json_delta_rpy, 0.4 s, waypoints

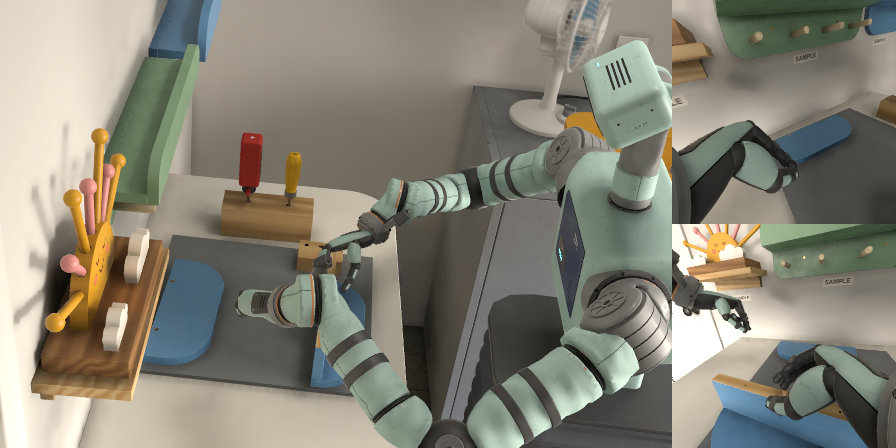R 461 -53 129, 1 76 -65, 100 0 2, 16, tips 13 25 104, 20 53 105, 7 55 104. L 583 83 160, -3 -57 -82, -100 4 0, 0, tips 12 -31 103, 16 -40 105, 5 -37 57. Base. Camera 482 1256 1174, 0 -82 -57, -99 -7 11

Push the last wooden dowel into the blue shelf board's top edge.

{"right": {"position": {"x": 0.5, "y": -0.2, "z": -10.8}, "rotation": {"roll": -0.4, "pitch": 0.8, "yaw": -0.1}, "grip": 0.19, "thumb": {"thumb_x": 0.0, "thumb_y": 0.1, "thumb_z": 0.0}, "index": {"index_x": 0.0, "index_y": 0.1, "index_z": 0.0}, "middle": {"middle_x": -1.8, "middle_y": -2.2, "middle_z": 1.8}}, "left": {"position": {"x": 0.8, "y": -0.3, "z": -0.2}, "rotation": {"roll": 0.1, "pitch": 0.0, "yaw": 0.0}, "thumb": {"thumb_x": 0.0, "thumb_y": -3.4, "thumb_z": -1.1}, "index": {"index_x": -0.5, "index_y": -0.7, "index_z": -0.3}, "middle": {"middle_x": 0.0, "middle_y": 0.0, "middle_z": -0.3}}, "base": {"forward": 0.1, "left": -0.1, "turn_left": 0.0}}
